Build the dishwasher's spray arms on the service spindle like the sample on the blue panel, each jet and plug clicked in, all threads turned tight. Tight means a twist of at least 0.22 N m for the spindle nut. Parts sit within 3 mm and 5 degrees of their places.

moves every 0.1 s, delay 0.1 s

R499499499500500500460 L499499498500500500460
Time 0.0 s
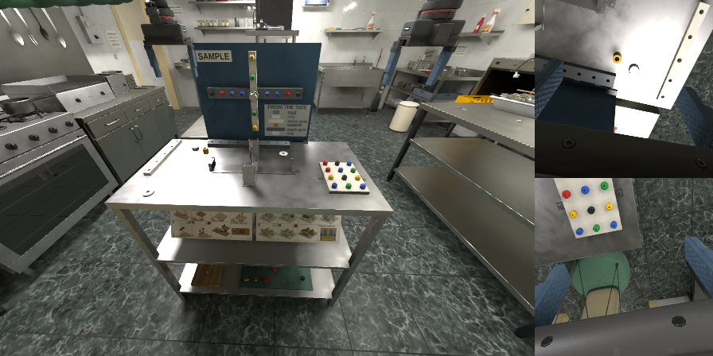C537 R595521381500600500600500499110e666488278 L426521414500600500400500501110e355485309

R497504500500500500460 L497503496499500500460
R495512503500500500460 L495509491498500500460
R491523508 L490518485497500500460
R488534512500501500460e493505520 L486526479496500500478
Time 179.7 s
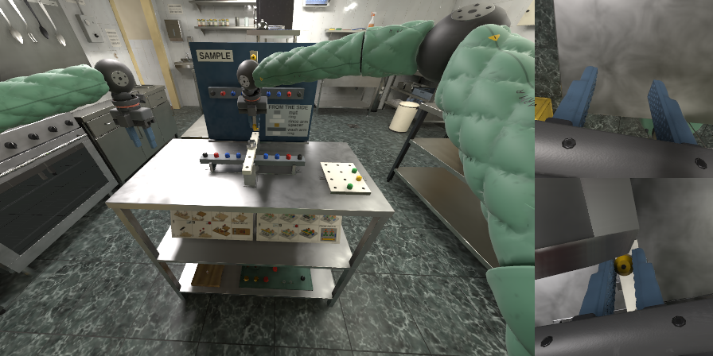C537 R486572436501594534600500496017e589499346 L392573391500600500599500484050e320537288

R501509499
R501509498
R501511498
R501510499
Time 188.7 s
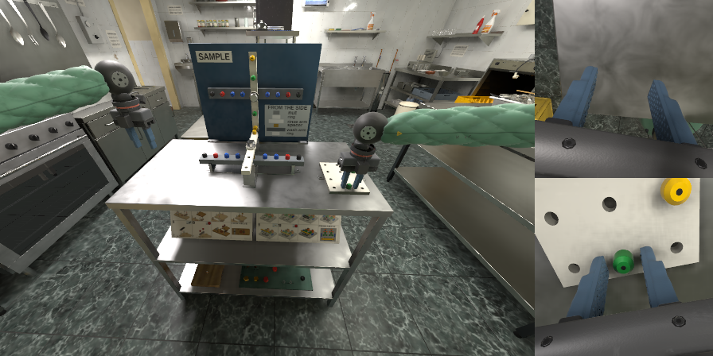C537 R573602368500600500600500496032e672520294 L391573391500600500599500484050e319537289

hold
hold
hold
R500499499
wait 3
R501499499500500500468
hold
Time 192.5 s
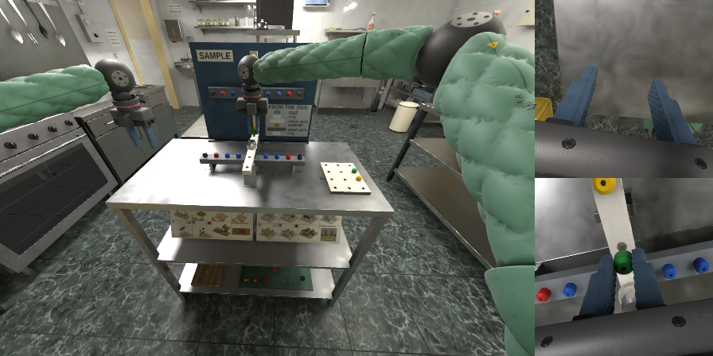C537 R486572419500600500600500496017e590501347 L392573391500600500599500484050e320536288

hold
hold
hold
hold
hold
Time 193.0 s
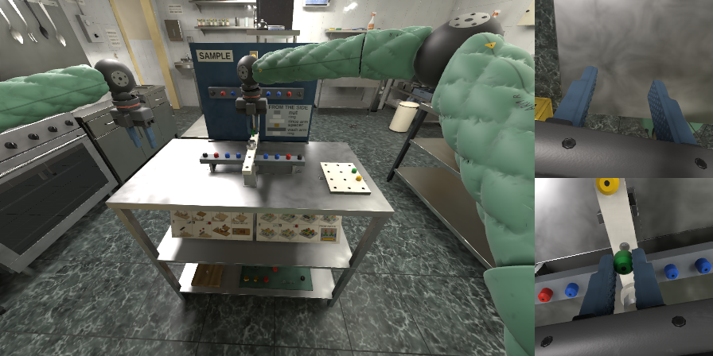C537 R486572419500600500600500496017e590501347 L392573391500600500599500484050e320537288

hold
R502503498
R502507498
R501509498
R501509499
R501511499
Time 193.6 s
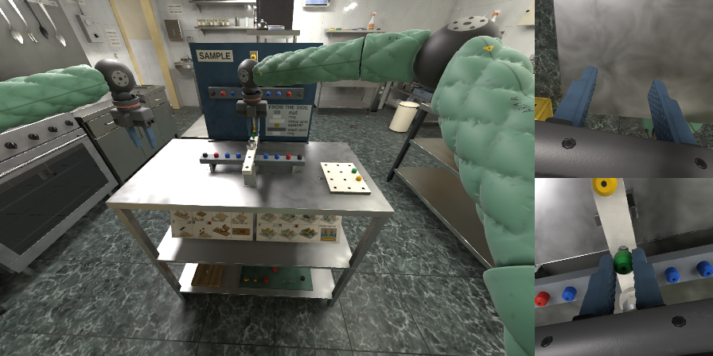C537 R486575419500600500600500496017e590503347 L392573391500600500599500484050e320537288

R501511499
R501511498
R501511498
R501512498
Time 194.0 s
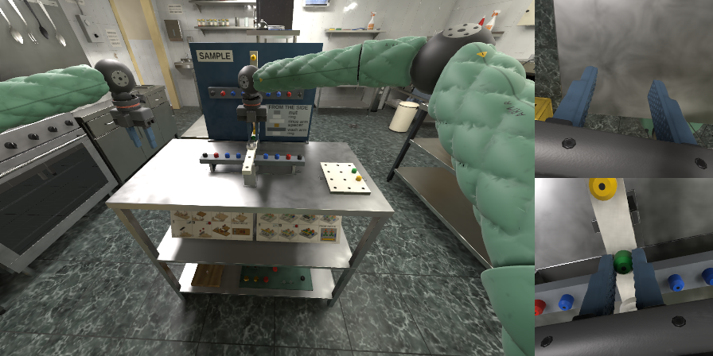C537 R486579419500600500600500496017e591505348 L392573391500600500599500484050e320537288

R501511498
R501506498e491505504
R501501498
R501498498
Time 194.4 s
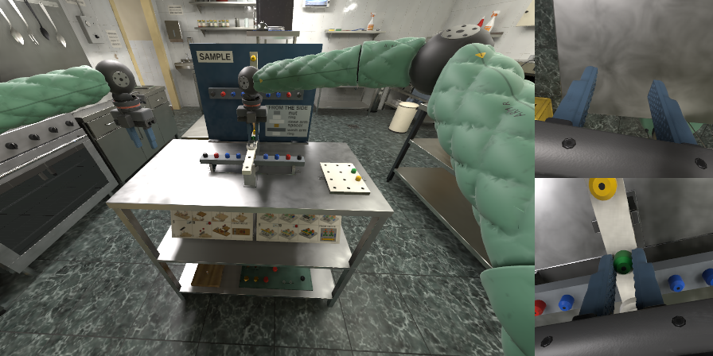C537 R486579420500600501600500496017e590505349 L392574391500600500599500484050e320537289

R502496498
R501495498
hold
hold
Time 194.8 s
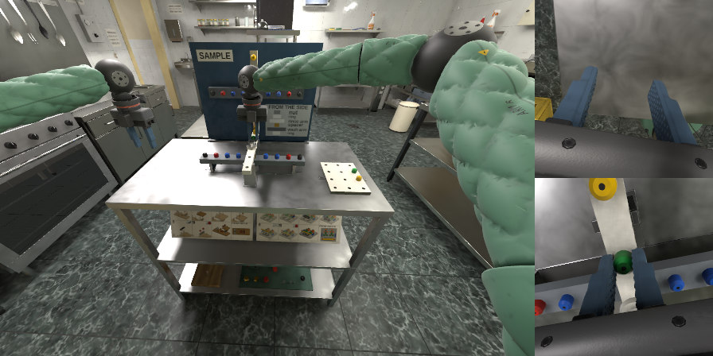C537 R486579419500600500600500496017e590504348 L392573391500600500599500484050e320537288

hold
R501496498500500500515
R501497498
hold
hold
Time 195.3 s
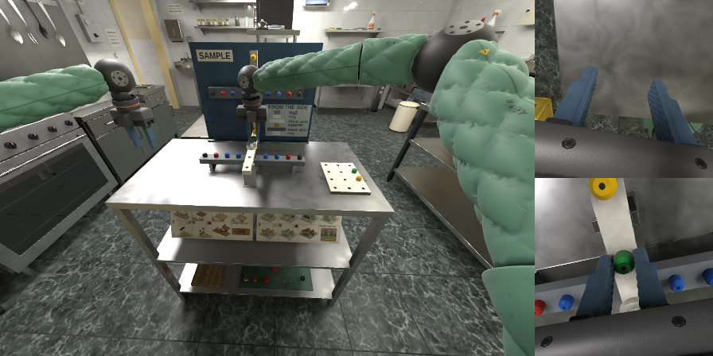C537 R486579419500600501600500496031e591503347 L392573391500600500599500484050e320537288

R502499500
R502496500
R502488499
R503480498
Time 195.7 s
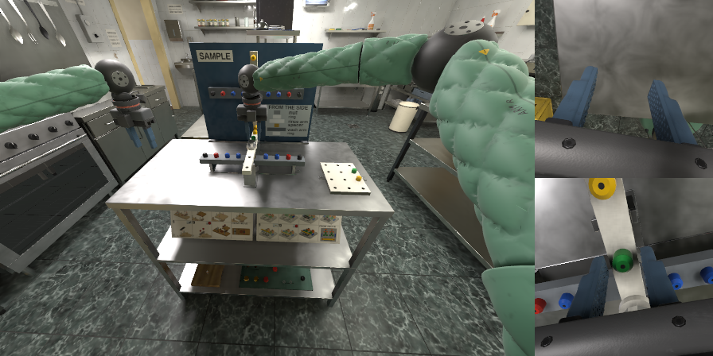C537 R486578419500600500600500496032e590503348 L392573391500600500599500484050e320537288

R510477496
R519478493
R532483491e521496492
R544490489e531498489
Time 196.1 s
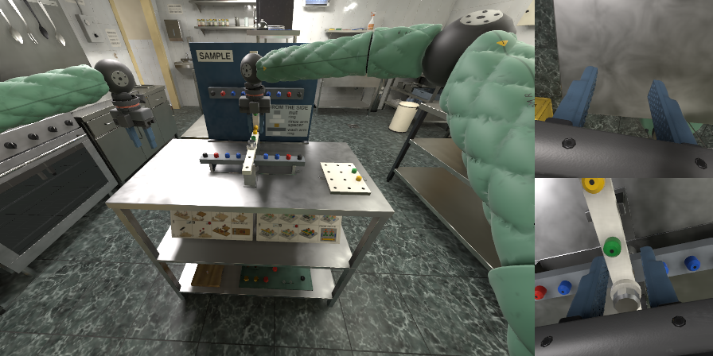C537 R490570418500600500600500496032e595500345 L392573391500600500599500484050e320537288

R550497486e536502488
R552502485e539506487
R553506486e539509487
R552507486e537510486
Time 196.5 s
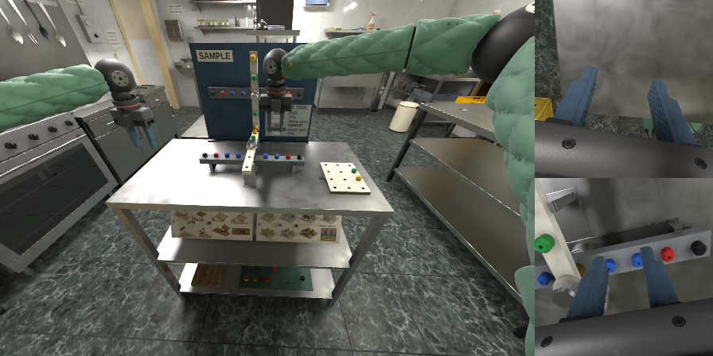C537 R510568412500600500600500496032e613498337 L392573391500600500599500484050e320537288

R553509486e538511484
R552510486e536513484
R552511486e535514483
R551512485e533514482
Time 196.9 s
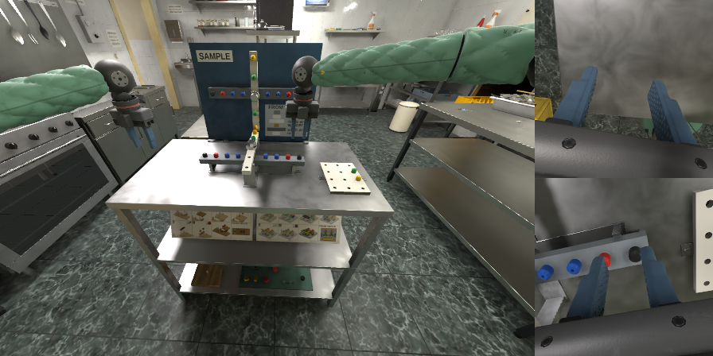C537 R533573407500600501600500496032e632501328 L391573391500600500599500484050e319537288

R551514486e532515481
R552515486e532515479
R551515486
R550515486
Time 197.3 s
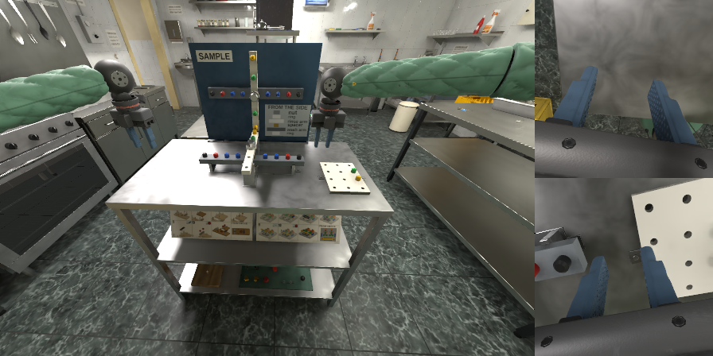C537 R555579401500600500600500496032e649507316 L391573391500600500599500484050e319537288

R550518486
R549520487e526519478
R543523488e520516482
R536524490e515515487
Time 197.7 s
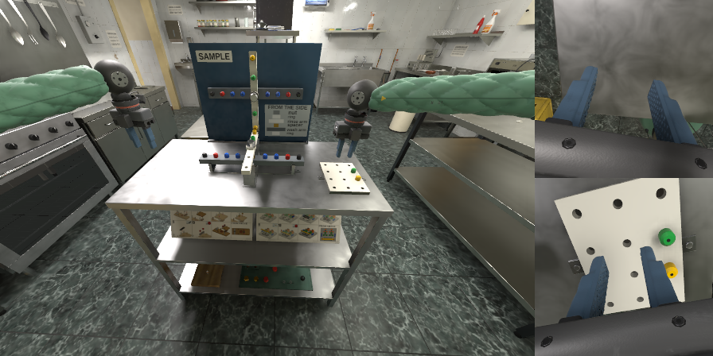C537 R576587395500600500600500496032e663515304 L391573391500600500599500484050e319537288

R522525493
R510523497
R503517499
R501509499500501500500
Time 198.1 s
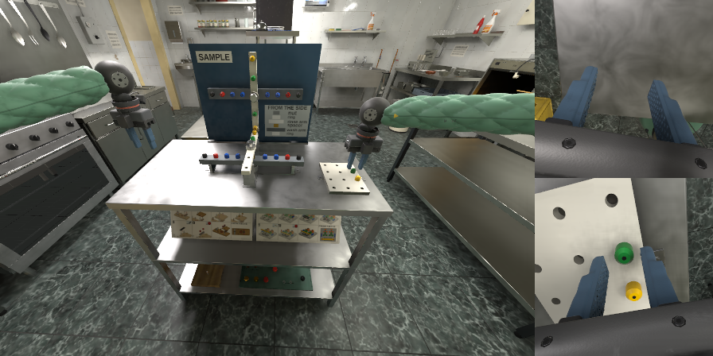C537 R586599393500600500600500496032e669521299 L391574391500600500599500484050e319537289

R500503498
hold
R500498499
hold
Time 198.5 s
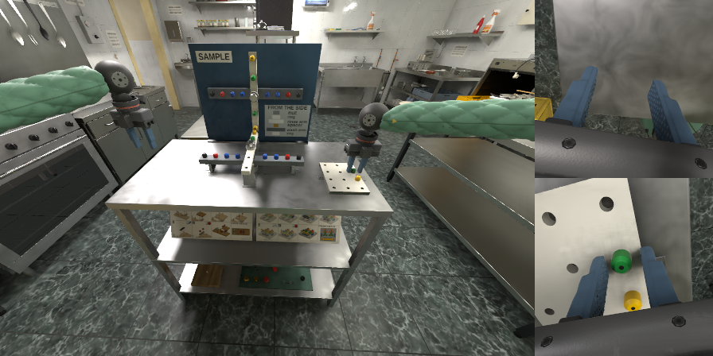C537 R587602392500600500600500495032e669522299 L391574391500600500599500484050e319537288

hold
hold
R500499499
hold
R500499499
hold
hold
R500498499500500500468
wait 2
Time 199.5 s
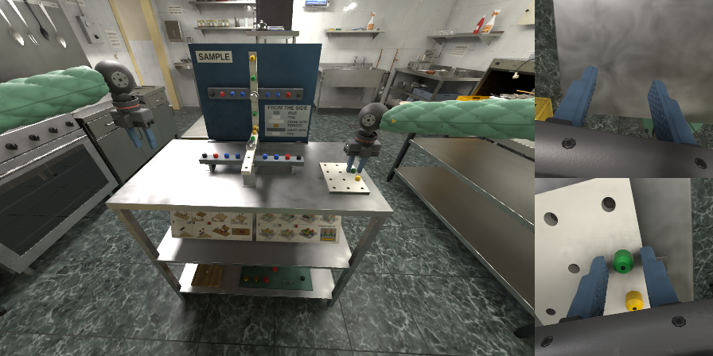C537 R586602393500600500600500495032e669522299 L391574391500600500599500484050e319537289

R501499499
hold
hold
R501498499
R500491499
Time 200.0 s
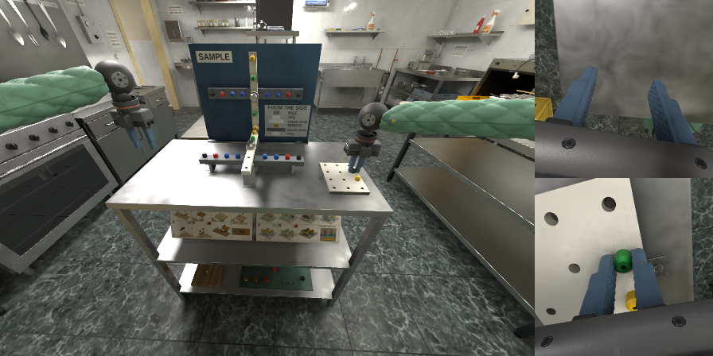C537 R586602393500600500600500495017e669522299 L391574391500600500599500484050e319537289

R498484499
R491482498
R482484497e487489513
R470484497e481485519
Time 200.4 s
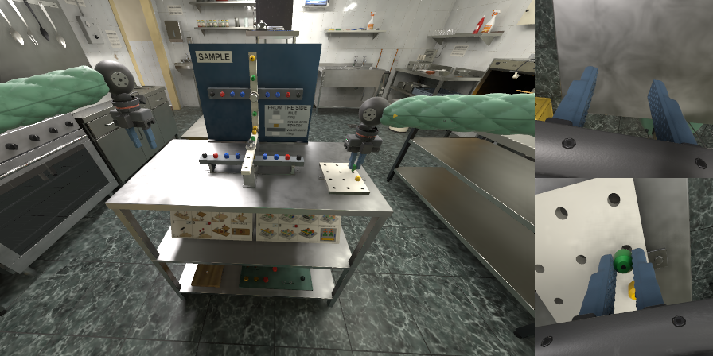C537 R585597393500600500600500495017e669520299 L391574391500600500599500484050e319537289

R460484496
R454485495
R452486494e471488529
R450486494e468486529
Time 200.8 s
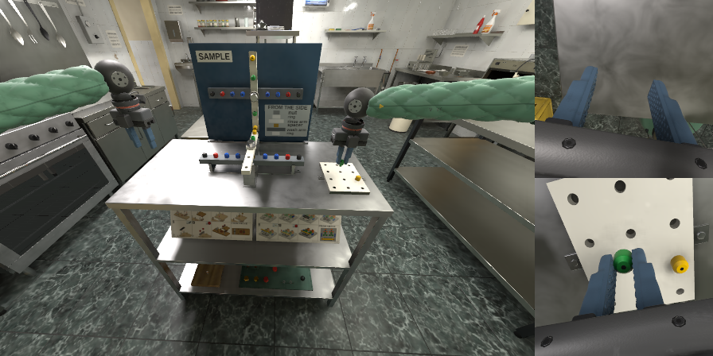C537 R569590391500600500600500495017e661514307 L391573391500600500599500484050e319537289

R451487495e467487529
R452488495e467489528
R451487495e464489528
R451488494e463490527
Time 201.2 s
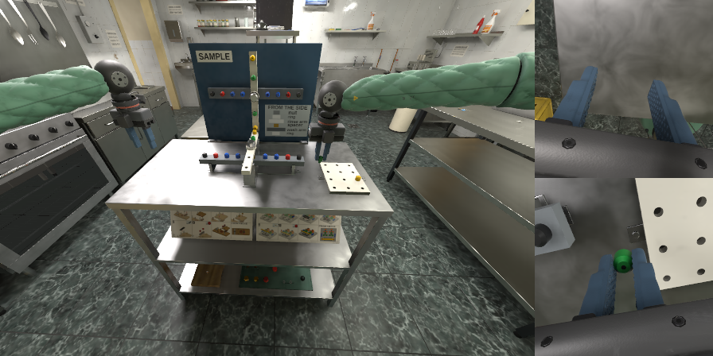C537 R547585390500600500600500495017e649507317 L391573391500600500599500484050e319537288

R451488494e462491526
R451488495e461492526
R451489495e459493525
R452489495e458493523
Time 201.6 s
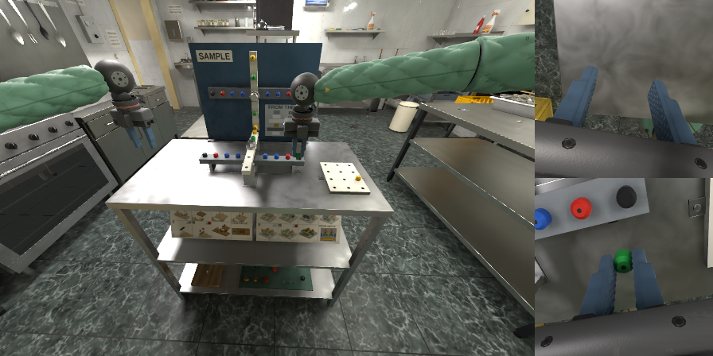C537 R525580388500600500600500495017e634501327 L391573391500600500599500484050e319537288

R452489494e457494522
R451488494e457494521
R451489495e455495520
R455490495
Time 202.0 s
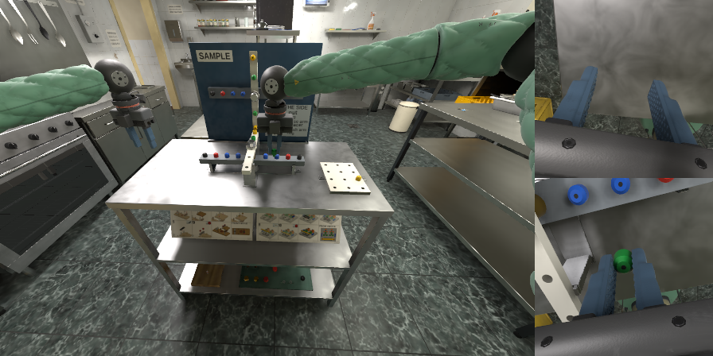C537 R503576386500600500600500495017e617496334 L391573391500600500599500484050e320537288

R462491496
R472493496
R482495497
R492497498
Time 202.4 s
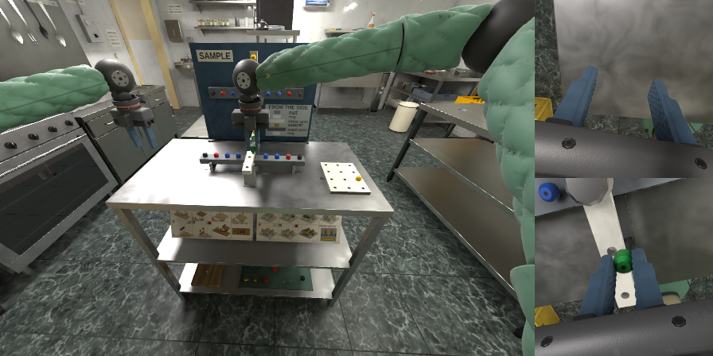C537 R486572384500600500600500495017e603494339 L392573391500600500599500484050e320537289

hold
hold
hold
hold
hold
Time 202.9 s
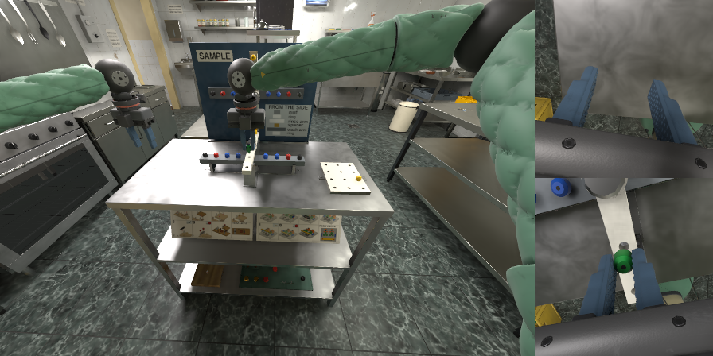C537 R484572384500600500600500495017e601494340 L392573391500600500599500484050e320537289

R502499498
hold
hold
R501498499
hold
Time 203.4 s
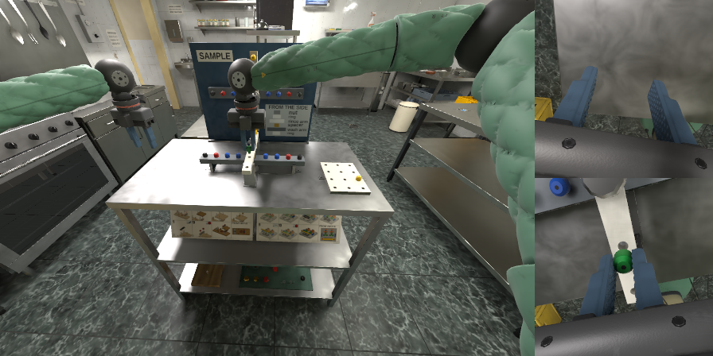C537 R484572384500600500600500495017e601494340 L392573391500600500599500484050e320537289

R501501499
R501506499e492504505
R501509499
R501509499
R501510499
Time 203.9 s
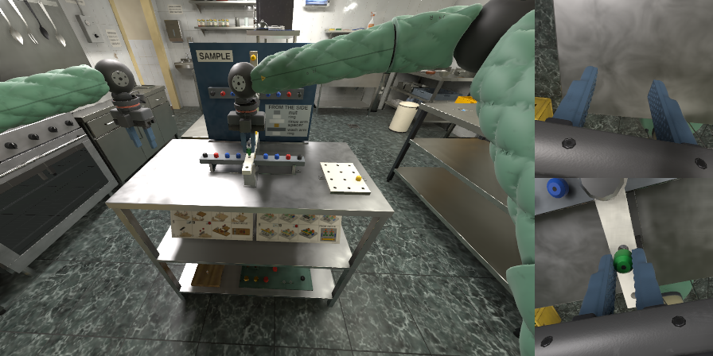C537 R484575384500600500600500495017e601494340 L392573391500600500599500484050e320537289

R501510499
R501510499
R501511499
R501513499
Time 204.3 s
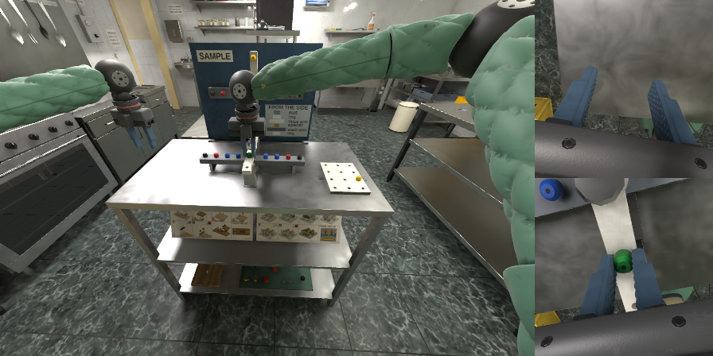C537 R484579384500600500600500495017e601496342 L392573391500600500599500484050e320537289

hold
R501508499
R501502499
R501498499
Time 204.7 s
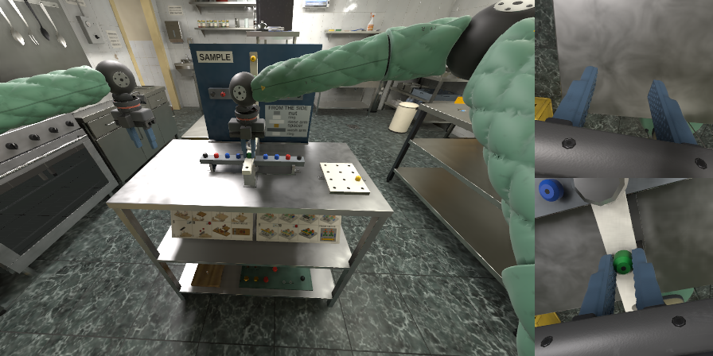C537 R484580385500600500600500495017e600497343 L392574392500600500599500484050e320537290

R501496499
R501495499500500500500
hold
hold
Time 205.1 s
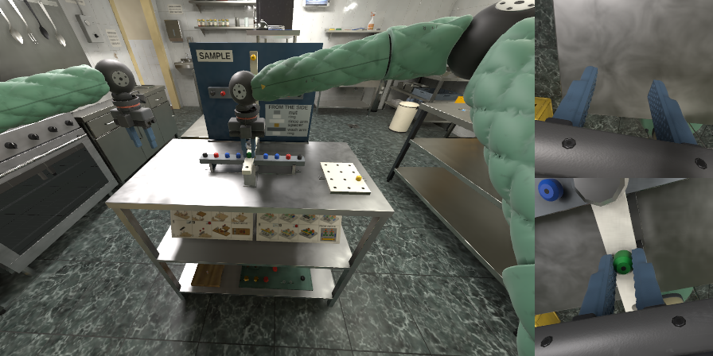C537 R484579384500600500600500495017e601497342 L392573391500600500599500484050e320537289

hold
R501496499500500500515
R501497499
R501498499
R501497499
R501496499
R501494499e493500502
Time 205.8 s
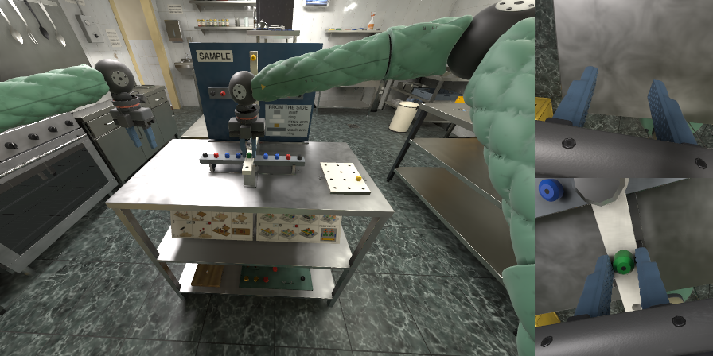C537 R484579384500600500600500495032e601497342 L392573391500600500599500484050e320537288

R502488499
R503481499
R510478498
R519479498
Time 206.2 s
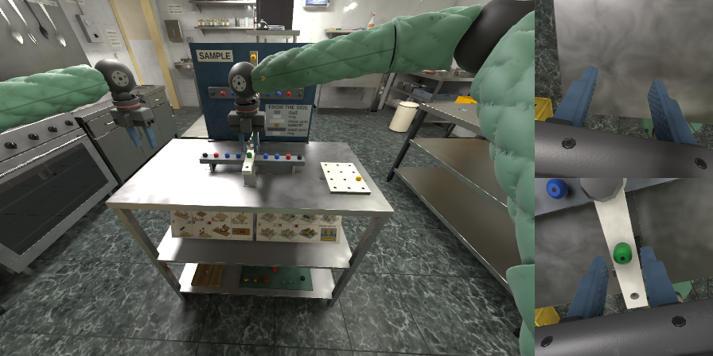C537 R485573384500600500600500495032e601494340 L392573391500600500599500484050e320537288

R531484498e520499492
R542489497e529501488
R550495497e536506486
R553501497e539511486
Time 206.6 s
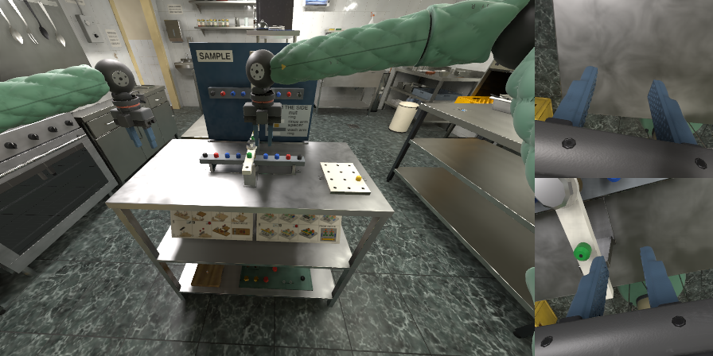C537 R499567384500600500600500495032e612492335 L392573391500600500599500484050e320536289

R554505497e539513485
R554508497e538514484
R554510497e537516483
R553510497e535517483
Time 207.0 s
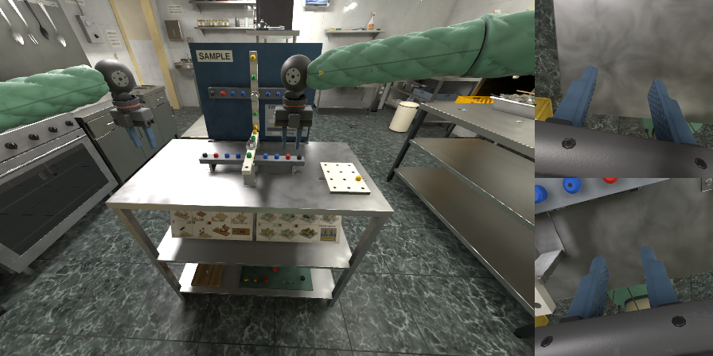C537 R523571383500600500600500495032e631496325 L391573391500600500599500484050e320537289

R552511497e534518482
R552512497e532518481
R554514497e532519479
R553514497e531520478
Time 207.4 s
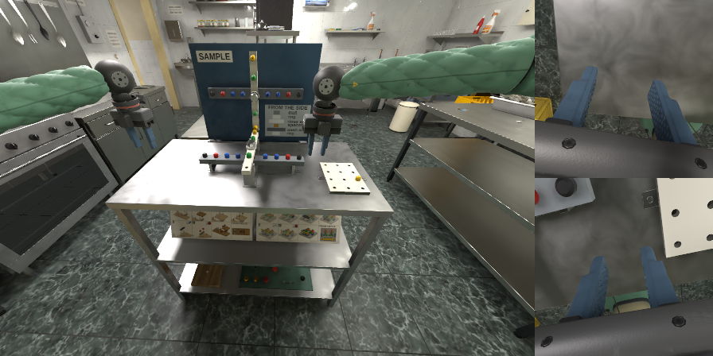C537 R545576382500600500600500495032e649503315 L391573391500600500599500484050e319537289

R551515497e528520479
R552516498e527521478
R552519498e526521477
R549520497500499500500e523522479
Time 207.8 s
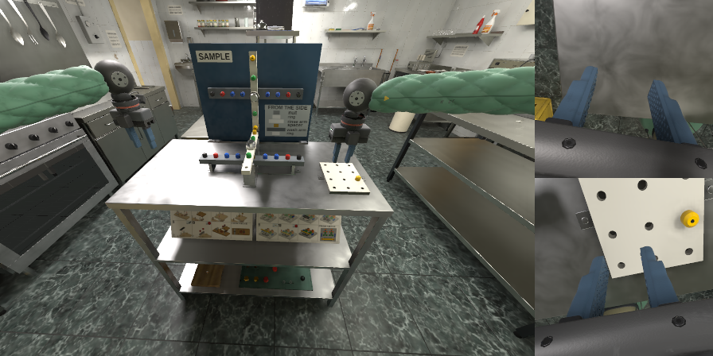C537 R568584381500600500600500495032e663511303 L391573391500600500599500484050e319537289

R542522497e518519483
R534524497
R522525498
R510522499
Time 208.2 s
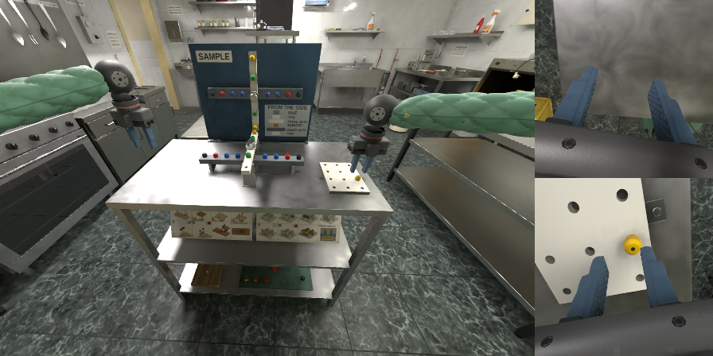C537 R584594380499600500600501496032e673520292 L391573391500600500599500484050e319537289

R503516500
R500510499
hold
hold
